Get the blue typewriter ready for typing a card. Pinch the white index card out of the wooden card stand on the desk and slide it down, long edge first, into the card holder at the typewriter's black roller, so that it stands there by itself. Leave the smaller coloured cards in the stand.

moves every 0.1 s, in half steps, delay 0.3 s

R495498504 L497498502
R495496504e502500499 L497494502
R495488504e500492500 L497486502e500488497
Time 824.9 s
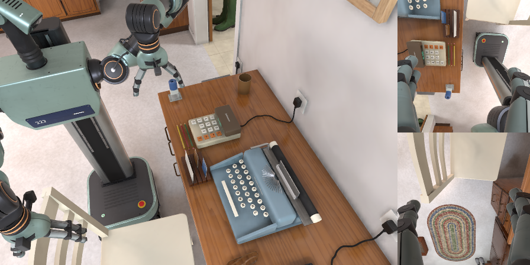C553 R399669298500600500596500528126t500425646i512574647m488574647e349628357 L459650413500600500404500472126t500575645i512426647m488426647e469615487

R497476502e500480500 L497476502e500476497
R495464504e502468499 L496466501e503466498
R495456504e500466497 L496456501e499456498
R495448504e502478493 L497448502e490444500
R495448504e503482490 L497446502e486444501
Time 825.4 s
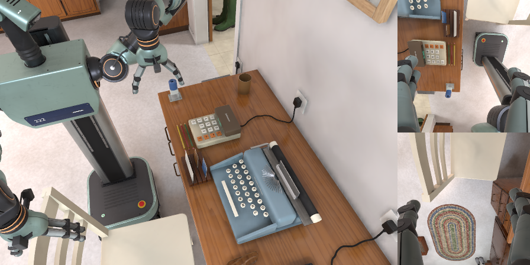C553 R399666297500600500596500528126t500425646i512574647m488574647e349626357 L459646413500600500404500472126t500575645i512426647m488426647e469613488

R496452501e502470496 L497450500e494450499
R497454502e502460499 L497454500e500456497
R497456502e500456500 L497456502e503458498
R498458504e500454500 L497456502e503460498
R495452504e500456500 L497452502e499454498
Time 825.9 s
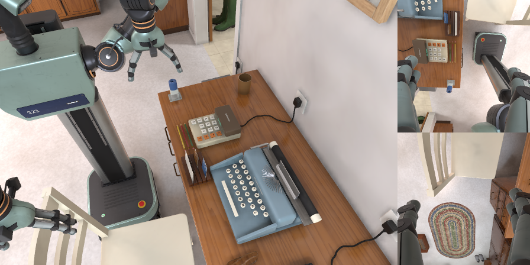C553 R399652297500600500596500528126t500425646i512574647m488574647e349617356 L459633412500600500404500472126t500575645i512426647m488426647e467599488

R495452504e500458500 L497452502e499452498
R494454502e500456500 L497452502e500456497
R494456502e500458500 L496454501e500456497
R495456504e500456500 L497456502e503458498
R495458504e500458500 L497458502e503460498
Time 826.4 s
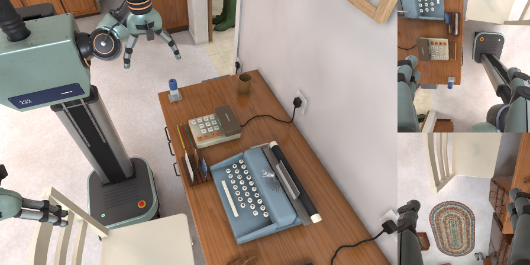C553 R399640298500600500596500528126t500425646i512574647m488574647e349605356 L459620413500600500404500472126t500575645i512426647m488426647e467587488

R498454504e500458500 L497454502e499454498
R495452504e500458500 L497452502e499452498
R495456504e500456500 L497456502e503458498
R495462504e500450503 L496460501e509464495
R495470504e498442507 L496470501e518476494
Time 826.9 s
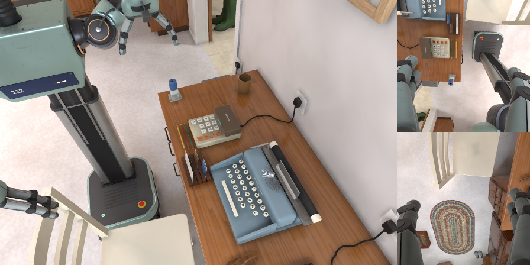C553 R399628298500600500596500528126t500425646i512574647m488574647e349593356 L459608413500600500404500472126t500575645i512426647m488426647e467575488

R495480504e499460506 L498480501e514486495
hold
L497496502
hold
hold
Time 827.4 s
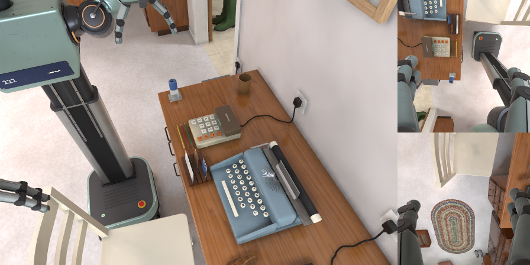C553 R399621298500600500596500528126t500425646i512574647m488574647e349580357 L459601412500600500404500472126t500575645i512426647m488426647e470567487

hold
L491504492498492504500t500495500i500505500m500505500
L484510479496484511500t500488500i500512500m500512500
L478516469497480515500t500488500i500512500m500512500
L475518464496478518500t500490500i500511500m500511500
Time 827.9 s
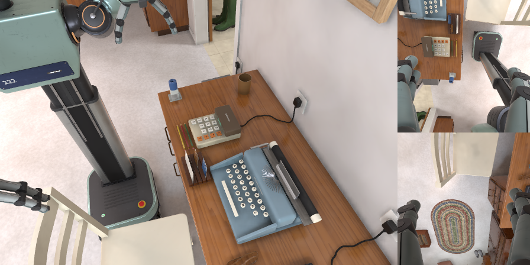C553 R399621297500600500596500528126t500425646i512574647m488574647e349580357 L458601412500600500404500471126t500575645i512426647m488426647e469567487

L475518464495478516500t500493500i500511500m500511500
L478514471495480514500t500494500i500511500m500511500
L486506485497488510500t500495500i500511500m500511500
Lt500494500i500511500m500511500
Lt500493500i500511500m500511500
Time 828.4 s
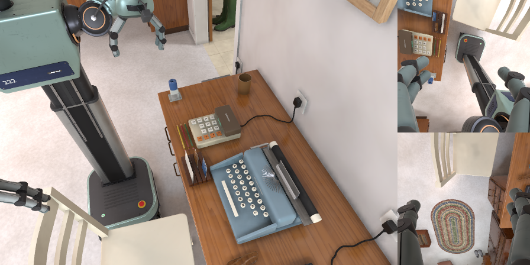C553 R399621297500600500596500528126t500425646i512574647m488574647e349580357 L453606403486599495412485454099t500560646i512444647m488444647e472566483

L495498504t500492500i500511500m500511500
Lt500491500i500512500m500512500
L496498501t500491500i500512500m500512500
L496498498t500491500i500512500m500512500
R495498504 L496502495498496501500t500492500i500512500m500512500
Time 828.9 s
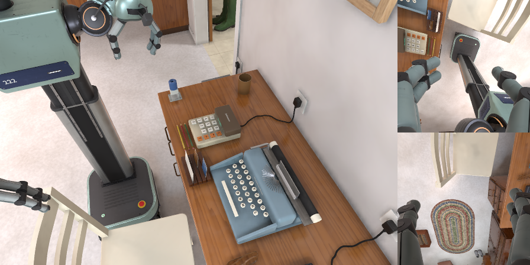C553 R399621298500600500596500528126t500425646i512574647m488574647e349580357 L452607402483598494415482451073t500550646i512460647m488460647e474568482

L497508490500492503500t500489500i500513500m500513500
L497512482499490506500t500488500i500512500m500512500
L496516475498488507500t500488500i500506500m500506500
L495522471499482508500t500487499i500505499m500505499
L493528468500480510500t500487499
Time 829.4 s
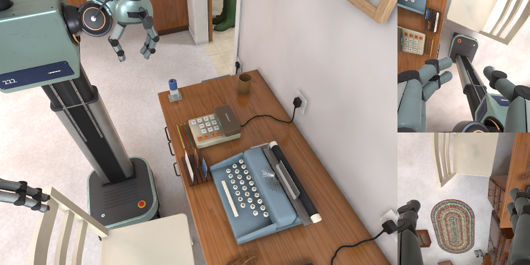C553 R399621297500600500596500528126t500425646i512574647m488574647e349580357 L452608400482598493417481448042t500536646i512477647m488477647e474568481

L491532462500476513500t500494498i500506498m500506498
L490538457498472514500t500500499i500501500m500501500
L489542453498470517500t500497500i500501500m500501500
L489546450500466520500t500486496i500508497m500508497
L489552450503462523500t500476490i500516493m500516493
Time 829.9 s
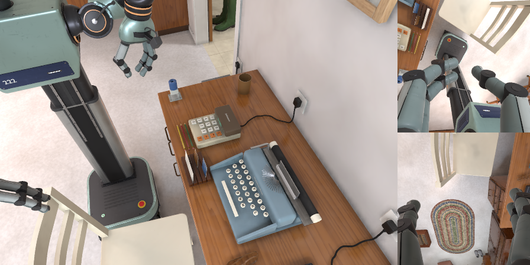C553 R399621297500600500596500528126t500425646i512574647m488574647e349580357 L451616390473596489430473434018t500520645i512485646m488485646e478569475

L485558448504458525500t500500501i500498501m500498501
L484562449504456528500t500508504
L483566452505454529500
L483570455509450531500
L484572457511446534500
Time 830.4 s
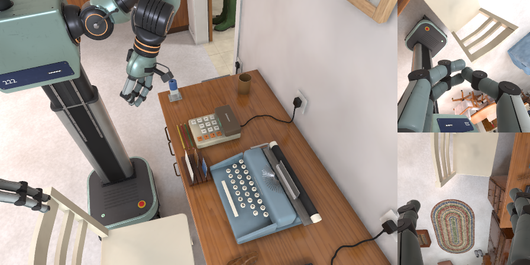C553 R399621297500600500596500528126t500425646i512574647m488574647e349580357 L448631375459589479465463414000t500508641i512492644m488492644e485577467

L484576459514442537500
L483580465515440539500
L485584471517438542500
L489584479520436545500
L495586486521434547500e504564505
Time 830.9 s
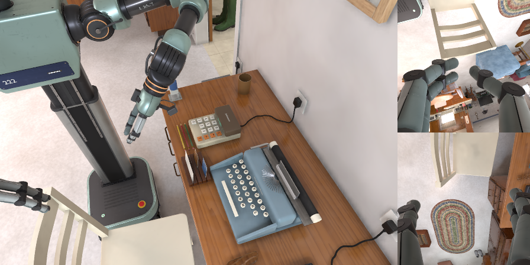C553 R399621297500600500596500528126t500425646i512574647m488574647e349580357 L444651362446576464521471407015t500517645i512484647m488484647e491591461

L496584495523434546500e499566516
L500578503527430555500e494564522
L505562504535422572500e491560527
L517544499542416584500e488554530
L528534496545414591500e486548531
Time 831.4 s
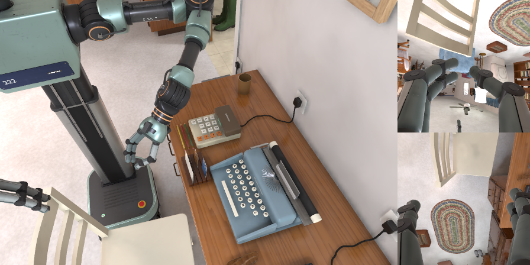C553 R399621297500600500596500528126t500425646i512574647m488574647e349580357 L442674357444561443576511436016t500517645i512484647m488484647e493609462

L533532500541418587500e486536528
L536536505539420584500
L536536510536426573500
L535538516533430566500
L534542522530432562500
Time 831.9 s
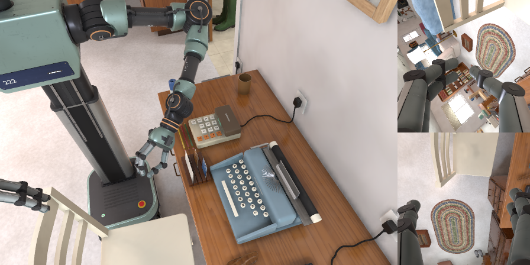C553 R399621297500600500596500528126t500425646i512574647m488574647e349581357 L449687355455545423557581515016t500517645i512484647m488484647e490623469

L536546530529432561500
L535546536527434555500e494502512
L536550543526434553500e497498510
L534550547523434550500e496500511
L532548551523436546500e494502512
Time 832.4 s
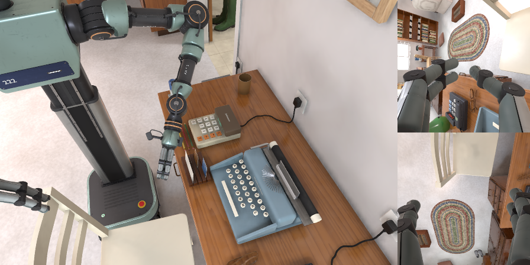C553 R399620297500600500596500528126t500425646i512574647m488574647e349580357 L460699360481550416479582553016t500517645i512484647m488484647e487627475

L527546555521438544500e494502512
L524544557518442539500e494500512
L521542560516444533500e496500511
L518538559515448529500e495500509
L515534556515452526500
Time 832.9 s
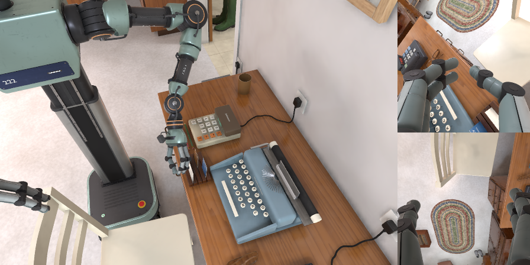C553 R399621297500600500596500528126t500425646i512574647m488574647e349580357 L470714373504564424420548536016t500517645i512484647m488484647e485628479

L511530554513456523500
L509526551512460519500
L507522548509464515500
L505518542508470514500
L502514536509476511500
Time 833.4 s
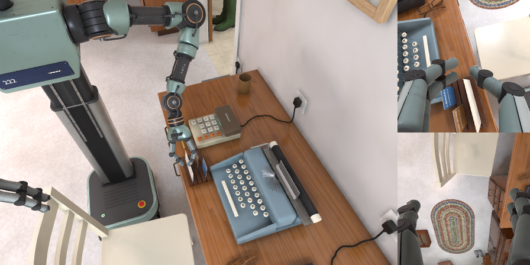C553 R399621297500600500596500528126t500425646i512574647m488574647e349580357 L475724389518576438403522498016t500517645i512484647m488484647e483628482

L502510529506480508500
L499506521504484505500
L499502516502490503500
L499500508
hold
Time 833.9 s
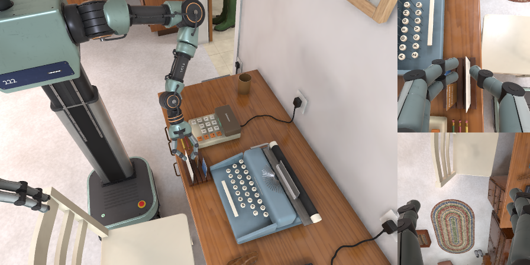C553 R399621297500600500596500528126t500425646i512574647m488574647e349580357 L477729398524583449404513475016t500517645i512484647m488484647e483628484

hold
hold
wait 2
L497494502
L495494504
hold
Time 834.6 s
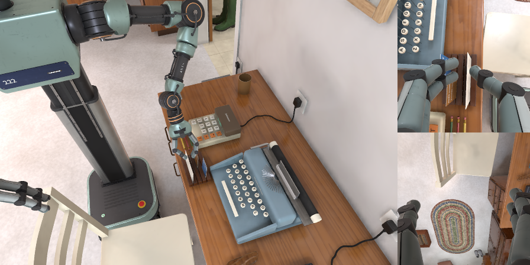C553 R399621297500600500596500528126t500425646i512574647m488574647e349580357 L477730400525583450404512473016t500517645i512484647m488484647e482628484

L497496502
L498496501
hold
L498504507
L492518519
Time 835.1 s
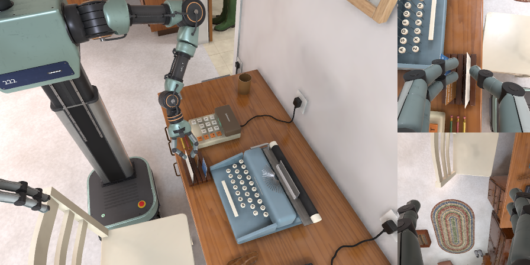C553 R399621297500600500596500528126t500425646i512574647m488574647e349580357 L476730400525583450404512473016t500517645i512484647m488484647e483627483

L485530529
L481542537
L483546541
L484542535
L488538527
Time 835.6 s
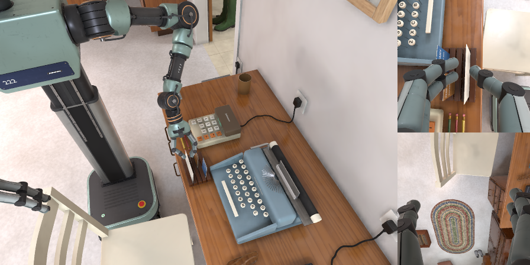C553 R399621297500600500596500528126t500425646i512574647m488574647e349580357 L475735404525583450404512473016t500517645i512484647m488484647e476633491

L492536519
L495532514
L494528512
L496520511
L496508505
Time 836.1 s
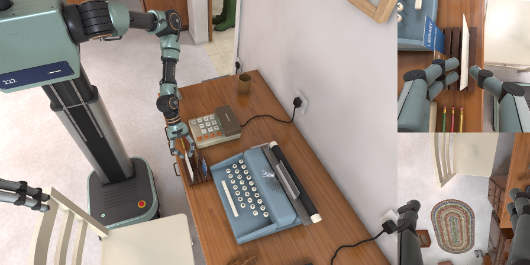C553 R399621297500600500596500528126t500425646i512574647m488574647e349581357 L472746411525583450404512473016t500517645i512484647m488484647e460646501

hold
L498498501
hold
hold
Lt500497500i500503500m500503500
Lt500495500i500505500m500505500
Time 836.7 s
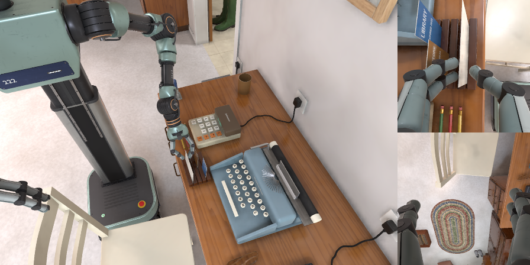C553 R399621297500600500596500528126t500425646i512574647m488574647e349581357 L472750413525583450404512473016t500517645i512484647m488484647e454650503

hold
Lt500495500i500505500m500505500
Lt500495500i500505500m500505500
Lt500495500i500505500m500505500
Lt500495500i500505500m500505500
Lt500498499i500502499m500501499
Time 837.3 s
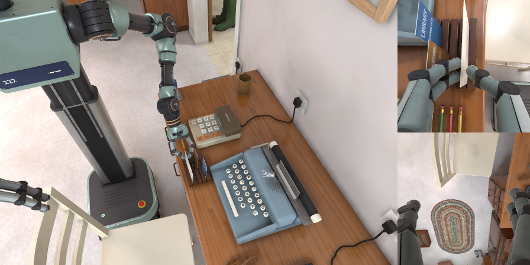C553 R399621298500600500596500528126t500425646i512574647m488574647e349581357 L471750413525583450404512473005t500511645i512490647m488490647e454650503

L498496501t500498499i500502499m500501499
L498482501t500496498i500504498m500503499
L498464501
L500454497
L503454488
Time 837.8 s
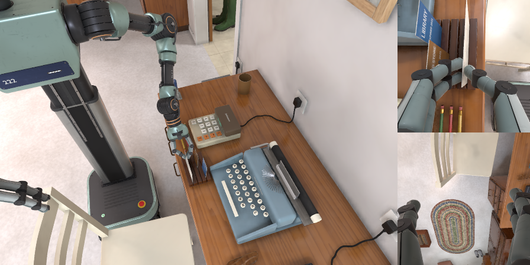C553 R399621298500600500596500528126t500425646i512574647m488574647e349581357 L472750413525583450405512473000t500508645i512492647m488493646e454650503

L510462467
L517472447
L525474428
L530472414
L532472410
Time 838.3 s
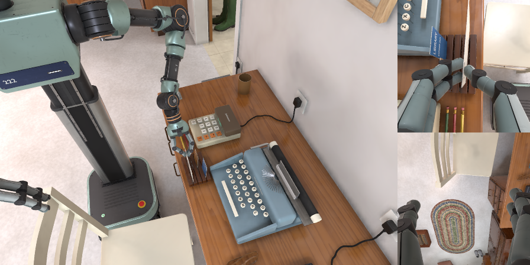C553 R399621298500600500596500528126t500425646i512574647m488574647e349581357 L473740408524583450404512473000t500508645i512493647m488494647e467640498

L532472407
L536470409
L541466413
L553462424
L564458436
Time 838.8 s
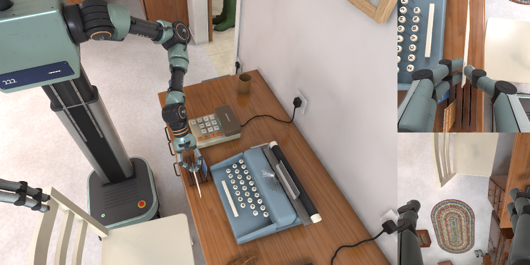C553 R399621297500600500596500528126t500425646i512574647m488574647e349580357 L482733384524583450404512473000t500508645i512493647m488494647e468652488

L575454453
L581452468
L587448486
L588450503
L591450516
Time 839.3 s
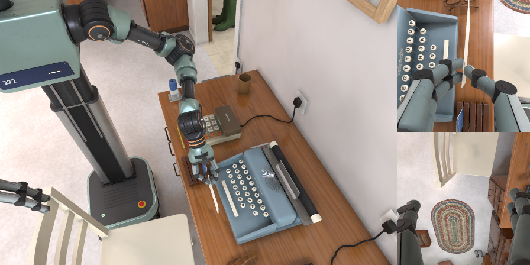C553 R399621297500600500596500528126t500425646i512574647m488574647e349580357 L499723366524583451404512473000t500508645i512493647m488494647e472658473

L590454524
L586456530i500503499m500504498
L586454533498498501500
L586454533
L587452534
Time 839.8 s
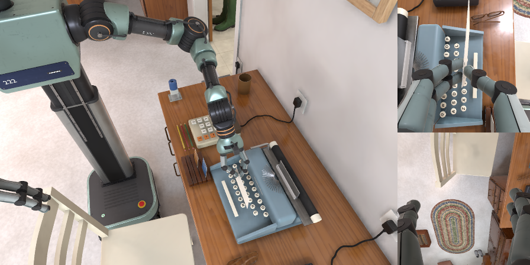C553 R399621297500600500596500528126t500425646i512574647m488574647e349580357 L524710368524583450404512473000t500508645i512493647m488494647e485639469

L582454535
L580456532
L568462529
L551470524
L527480515
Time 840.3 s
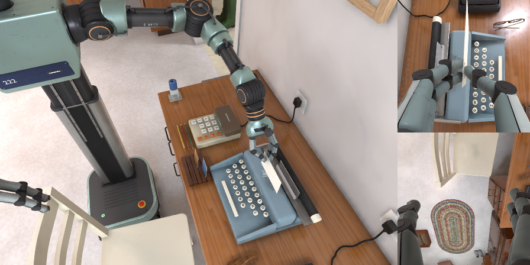C553 R399621297500600500596500528126t500425646i512574647m488574647e349580357 L549699375524583450405511472000t500508645i512493647m488494646e491621466

L505492506
hold
L495496504500500500500
hold
hold
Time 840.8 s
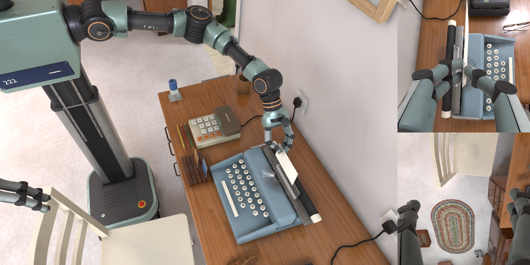C553 R399621297500600500596500528126t500425646i512574647m488574647e349580357 L559694379524583450405511472000t500508645i512493647m488494646e490626464

hold
hold
L492496503
L491496505
hold
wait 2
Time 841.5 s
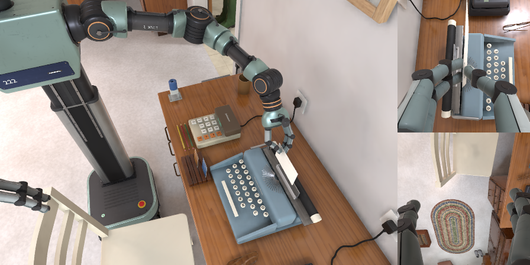C553 R399621297500600500596500528126t500425646i512574647m488574647e349580357 L559694379524583450404511472000t500508645i512493647m488494646e490626464

R494502505e498504501 L496498505
R494514505e500514500 L495510504e499522498
R494530505e500530500 L495526504e498540497
R494544505e501536502 L495540504e496556495
R495548504e501540502 L497546502e496562495
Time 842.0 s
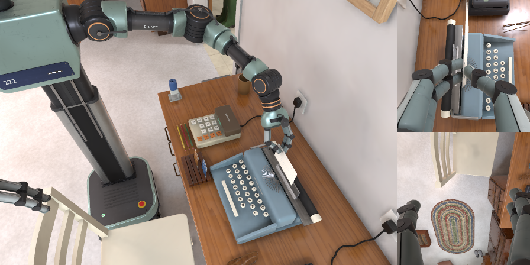C553 R399621297500600500596500528126t500425646i512574647m488574647e349580357 L558695379524583450404511472000t500508645i512493647m488494646e490626464

R495546506e502546499 L495546504e498558497
R495544506e502550499 L495540504e499552498
R494540505e502550499 L495536504e499548498
R494538505e500548497 L495534504e499546498
R494528505e502552496 L495524504e502534499
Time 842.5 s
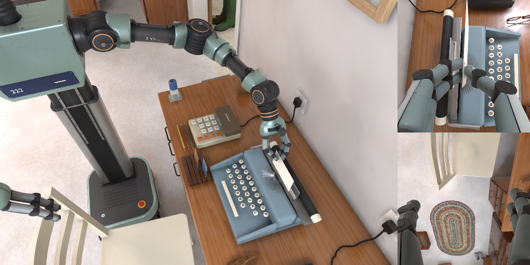C553 R399633297499600500596500528126t500425646i512574647m488574647e349588358 L558707379524583450404511472000t500508645i512493647m488494646e490638464

Re501538494 Le503518500
hold
L495494504500500500500
hold
hold
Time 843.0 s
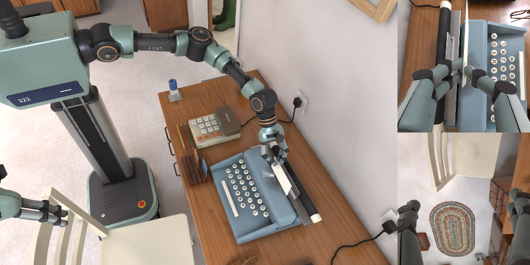C553 R399640297500600500596500528126t500425646i512574647m488574647e349600357 L558714379524583450404511472000t500508645i512493647m488494646e490646464

L510506513502500499500
L526514520506500498500
L534520524508500497500
L534520524508500497500
L529516521506498498500
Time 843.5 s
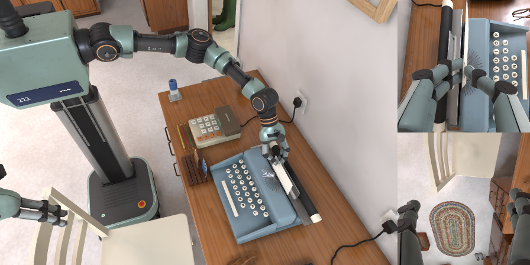C553 R399640297500600500596500528126t500425646i512574647m488574647e349599357 L560715380524584451405511473000t500508645i512493647m488494646e490647464

L521512517505498496500
L510512510
L502514503
L501516494
L500518490
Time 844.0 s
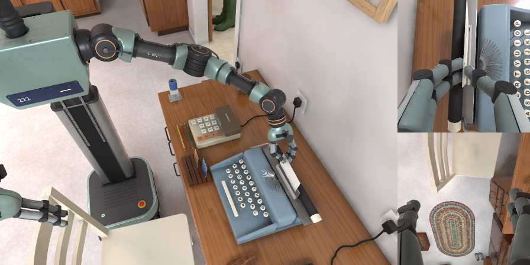C553 R399641297500600500596500528126t500425646i512574647m488574647e349599357 L569721385526586456405515473000t500508645i512493647m488494646e488657456

L498520497495500504500
L496520508491500505500
L497520512489500506500
L498518514488500507500
L496510508
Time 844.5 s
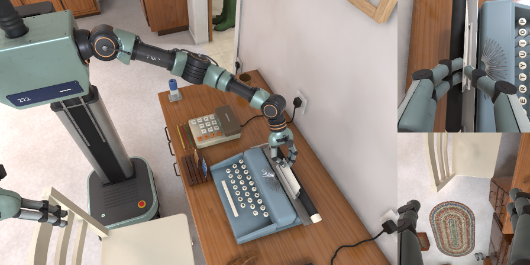C553 R399641297500600500596500528126t500425646i512574647m488574647e349599357 L569726384524585454405513472000t500508645i512493647m488494646e487662450

hold
L496498501500500500500
hold
hold
Lt500497499i500502500m500502499
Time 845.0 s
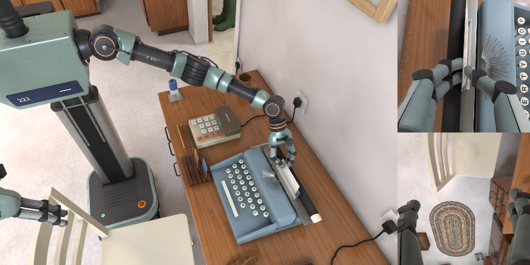C553 R399640297500600500596500528126t500425646i512574647m488574647e349599357 L570730385521583449404507472000t500508645i512493647m488494646e486663449

Lt500499500i500501500m500501500
Lt500501500i500499500m500499500
Lt500502500i500498500m500498500
Lt500504500i500496500m500496500
Lt500505500i500495500m500495500
Lt500509500i500491500m500490500
hold
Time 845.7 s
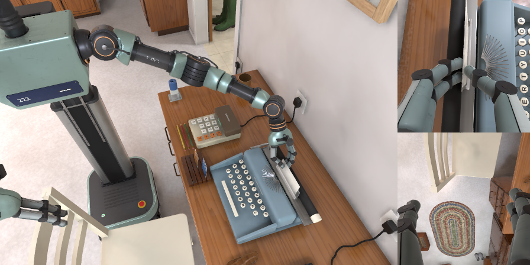C553 R399640297500600500596500528126t500425646i512574647m488574647e349600357 L570730385521583449404507472000t500509646i512492647m488493646e486663448

hold
hold
L497490502
L494470502
L491448502
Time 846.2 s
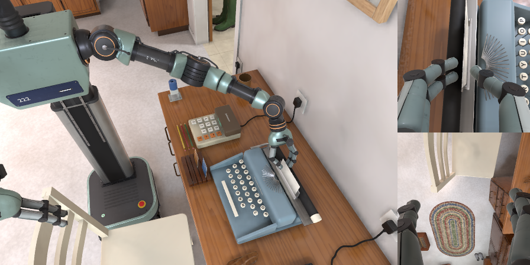C553 R399640297500600500596500528126t500425646i512574647m488574647e349599357 L570730385521583449404507472018t500518646i512483647m488484646e486663448

L480434493
L461430482
L439448466
L425466455
L430478458
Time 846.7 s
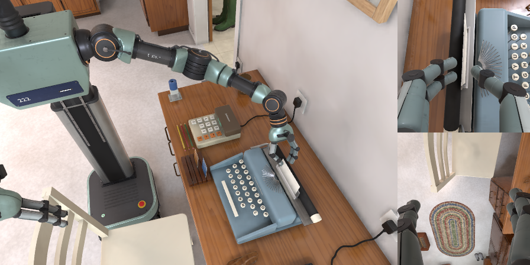C553 R399640297500600500596500528126t500425646i512574647m488574647e349599357 L568721384522583449404507472020t500519646i512482647m488483646e488658455

L443482468
L465488484
hold
hold
hold
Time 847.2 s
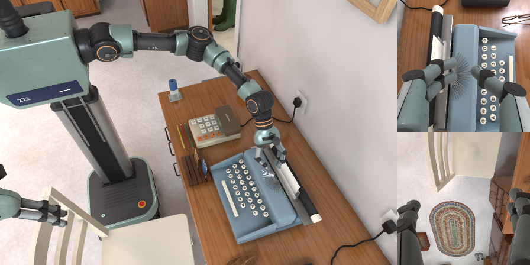C553 R399641297500600500596500528126t500425646i512574647m488574647e349600357 L552713374522583449404508472020t500519646i512482647m488482646e491644464

hold
L495496504
hold
hold
hold
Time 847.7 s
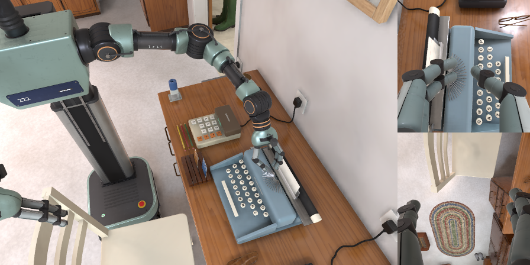C553 R399640297500600500596500528126t500425646i512574647m488574647e349600357 L551712373521583449404507472020t500519646i512482647m488482646e491643464

hold
hold
hold
hold
hold
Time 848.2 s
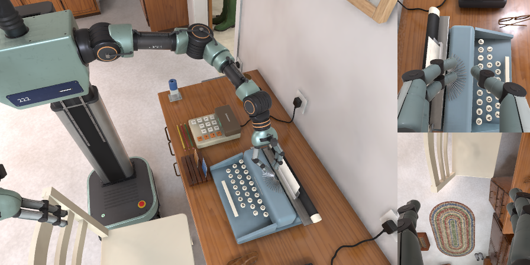C553 R399640297500600500596500528126t500425646i512574647m488574647e349600357 L551713373521583449404507472020t500519646i512482647m488482646e491643464

done
